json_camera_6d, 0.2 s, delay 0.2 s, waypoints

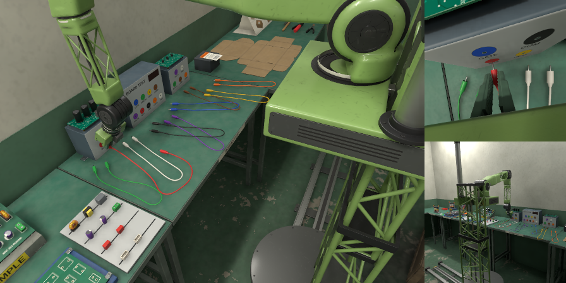R -421 19 1141, -39 51 76, 48 -60 65, 12. Base. Camera 790, -5 -75 -65
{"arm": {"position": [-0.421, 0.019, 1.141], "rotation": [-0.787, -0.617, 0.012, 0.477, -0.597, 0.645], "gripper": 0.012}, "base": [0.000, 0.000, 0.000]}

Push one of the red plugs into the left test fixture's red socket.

{"arm": {"position": [-0.435, 0.014, 1.148], "rotation": [-0.780, -0.625, 0.015, 0.486, -0.590, 0.644], "gripper": 0.000}, "base": [0.000, 0.000, -0.001]}
